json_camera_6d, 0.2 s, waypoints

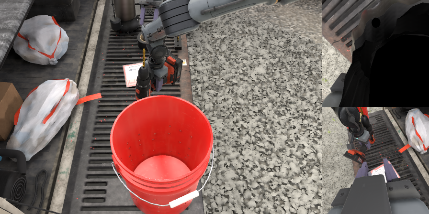R -55 -368 1251, -13 99 7, -99 -14 7, 47. L -27 -96 1261, -6 63 77, -73 -56 40, 38. Base. Camera 1069, -1 -62 -78
{"right": {"position": [-0.055, -0.368, 1.251], "rotation": [-0.082, 0.060, -0.995, -0.988, -0.138, 0.073], "gripper": 0.047}, "left": {"position": [-0.027, -0.096, 1.261], "rotation": [-0.684, 0.538, -0.493, -0.728, -0.555, 0.403], "gripper": 0.038}, "base": [0.000, 0.000, 0.000]}

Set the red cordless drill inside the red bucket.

{"right": {"position": [-0.055, -0.367, 1.251], "rotation": [-0.082, 0.060, -0.995, -0.988, -0.138, 0.073], "gripper": 0.047}, "left": {"position": [-0.030, -0.134, 1.216], "rotation": [-0.637, 0.584, -0.504, -0.768, -0.536, 0.351], "gripper": 0.000}, "base": [0.000, 0.000, 0.000]}
